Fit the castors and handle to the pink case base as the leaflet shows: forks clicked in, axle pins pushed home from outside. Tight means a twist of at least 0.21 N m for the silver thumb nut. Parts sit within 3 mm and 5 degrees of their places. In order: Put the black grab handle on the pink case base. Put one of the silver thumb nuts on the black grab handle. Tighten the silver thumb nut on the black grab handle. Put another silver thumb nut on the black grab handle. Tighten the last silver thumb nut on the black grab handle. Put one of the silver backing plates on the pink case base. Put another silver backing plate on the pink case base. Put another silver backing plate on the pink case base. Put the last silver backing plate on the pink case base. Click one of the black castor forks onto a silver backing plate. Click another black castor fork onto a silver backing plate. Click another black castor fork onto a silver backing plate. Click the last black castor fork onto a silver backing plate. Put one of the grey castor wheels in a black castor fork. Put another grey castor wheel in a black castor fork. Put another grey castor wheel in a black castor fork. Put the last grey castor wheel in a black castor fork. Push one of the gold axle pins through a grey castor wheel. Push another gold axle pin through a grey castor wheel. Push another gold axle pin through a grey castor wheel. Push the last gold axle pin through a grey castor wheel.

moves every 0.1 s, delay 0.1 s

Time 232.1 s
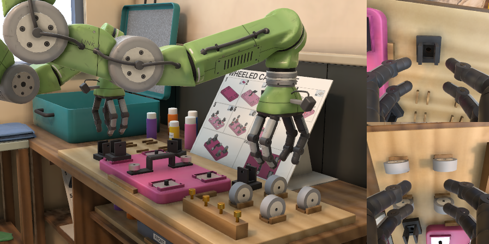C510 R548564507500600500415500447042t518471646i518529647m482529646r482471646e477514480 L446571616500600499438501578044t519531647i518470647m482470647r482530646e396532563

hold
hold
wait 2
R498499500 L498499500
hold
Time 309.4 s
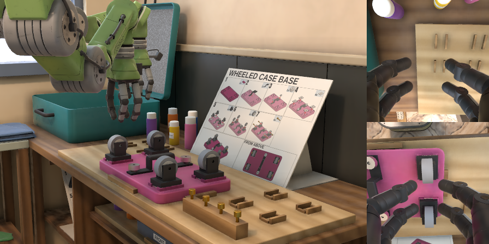C510 R460556586500600501447499585027t518479647i518522647m482521646r482479647e446520514 L462554668500600500554500416043t518530646i518471646m482471646r482529646e419497603

R500511499e501509501 L500510499e502511502
Re501506502 Le501506502
hold
Re501500501 Le501500502
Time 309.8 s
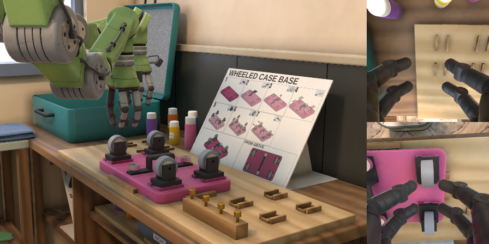C510 R460561586500600500447499585027t518479647i518522647m482521646r482479647e446523514 L462559668500600500554500416043t518530646i518471646m482471646r482529646e419502603

hold
hold
B500502500
B498510500
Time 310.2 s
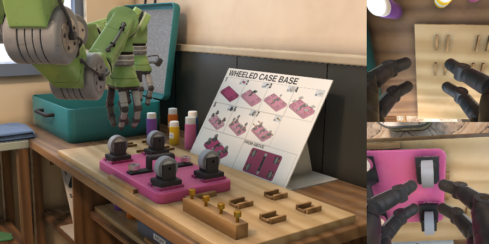C510 R460561586500600501447499585027t518479647i518522647m482521646r482479647e446523514 L462558668500600500554500416043t518530646i518471646m482471646r482529646e419502603

B496521500
B493533500
B491543501
B490550501
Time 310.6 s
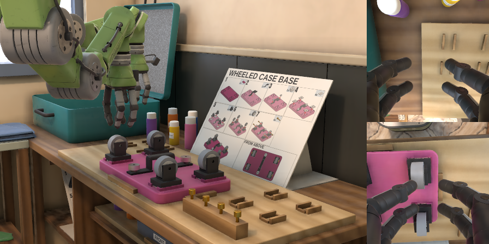C510 R456560591499600501447499585027t518479647i518522647m482521646r482479647e440523520 L458558672499600500554501416043t518530646i518471646m482471646r482529646e414502609

B490553501
B490552500
B490549500
B492542500
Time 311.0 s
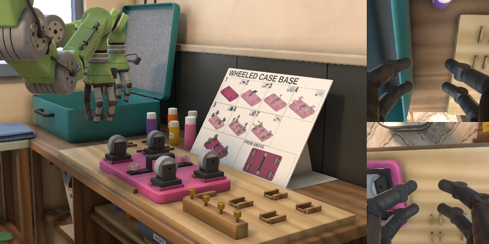C510 R439561608500600500447500585027t518479647i518522647m482521646r482479647e425523535 L440559689500600500554500416043t518530646i518471646m482471646r482529646e398502624

B493533500
B496521500
B498509500
hold
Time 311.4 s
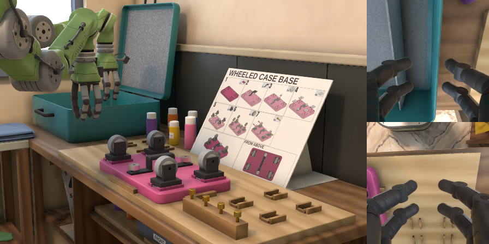C510 R429561618500600500447500585027t518479647i518522647m482521646r482479647e415523545 L430559700500600500554500416043t518530646i518471646m482471646r482529646e388502634

hold
hold
hold
hold
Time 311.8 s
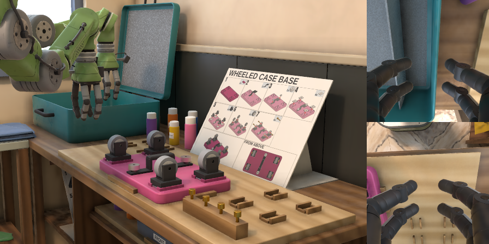C510 R430561617499600501447499585027t518479647i518522647m482521646r482479647e415523545 L432558699500600500554500416043t518530646i518471646m482471646r482529646e388502635

hold
hold
hold
hold
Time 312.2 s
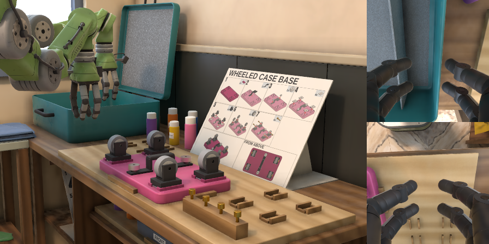C510 R429561618500600500447499585027t518479647i518522647m482521646r482479647e415523546 L430559700500600500554500416043t518530646i518471646m482471646r482529646e388502635

hold
R502495494500501498500t500501500i500498500m500499501r500501500
R506490487499503496500
R515489473498506493500
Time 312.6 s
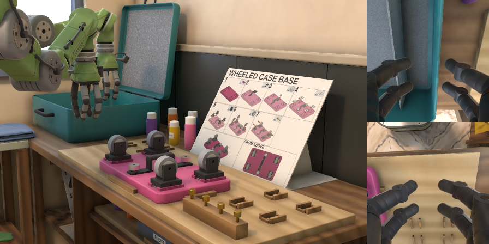C510 R429560618500600501447499585027t518479647i518522647m482521646r482479647e415523545 L431559699500600500554500416043t518530646i518471646m482471646r482529646e388502635

R524491460497509489500m500499500
R530496449496511486500
R533500444496512485500
R535502443496512484500
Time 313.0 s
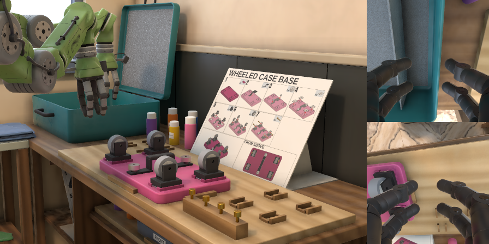C510 R439557603514599497458509590024t518480647i518520647m482520647r482480647e414523535 L431559699500600500554500416043t518530646i518471646m482471646r482529646e388502635

R535502444496512483500
R535503444497512482500
R535503443498512482500
R534503443499512482500
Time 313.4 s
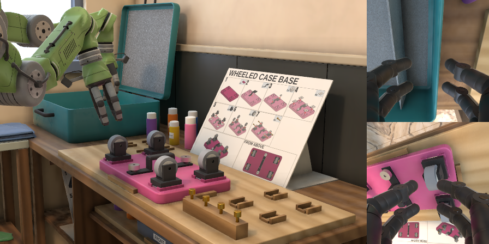C510 R452557583532594491475518595024t518480647i518520647m482520647r482480647e412529518 L431559699500600500554500416043t518530646i518471646m482471646r482529646e388502635

R534503442499512482500
R535503442500511482500
R535503443501511481500
R535503443501510481500
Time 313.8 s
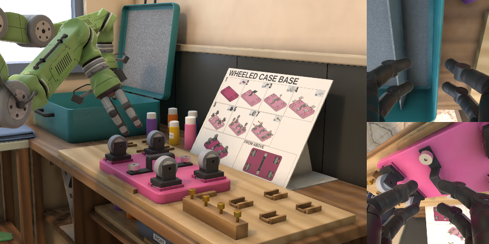C510 R469558558554582483498521598024t518480647i518520647m482520647r482480647e408537502 L431559699500600500554500416043t518530646i518471646m482471646r482529646e388502635

R535503443502510481500
R534503443503509480500
R534503443503508480500
R534503443503508480500
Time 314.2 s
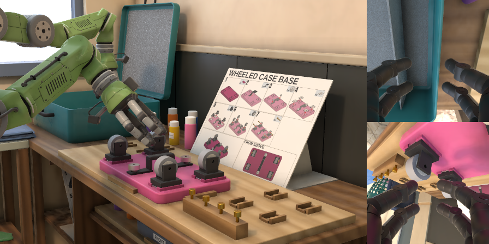C510 R485559535571567477516516597024t518480647i518520647m482520647r482480647e399541488 L431559699500600500554500416043t518530646i518471646m482471646r482529646e388502635

R533505445504507480500
R529512452504506482500
R522520462504504486500
R513531477502502491500
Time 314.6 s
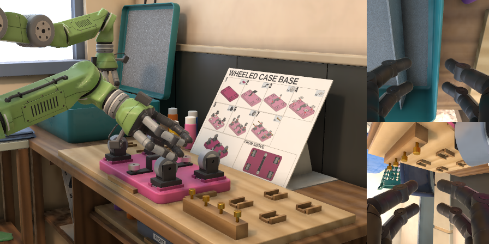C510 R499561513583549473529504596024t518480647i518520647m482520647r482480647e387541482 L431559699500600500554500416043t518530646i518471646m482471646r482529646e388502635

R505538489
R501533496500500498500
R500521499
R499510499
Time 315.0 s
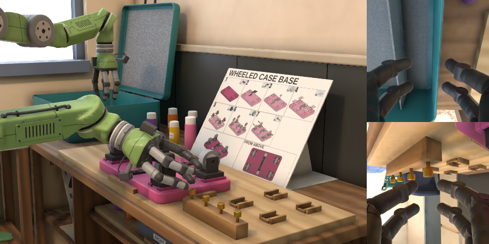C510 R503574507586542472531500595024t518480647i518520647m482520647r482480647e384541483 L431559699500600500554500416043t518530646i518471646m482471646r482529646e388502635

hold
hold
R500499500
hold
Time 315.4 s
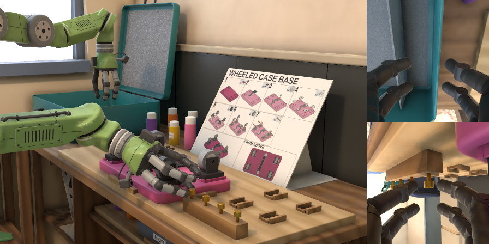C510 R503577507586542472531500595024t518480647i518520647m482520647r482480647e384541483 L431559699500600500554500416043t518530646i518471646m482471646r482529646e388502635

R502499499
R504499498
R505499498
R504499498
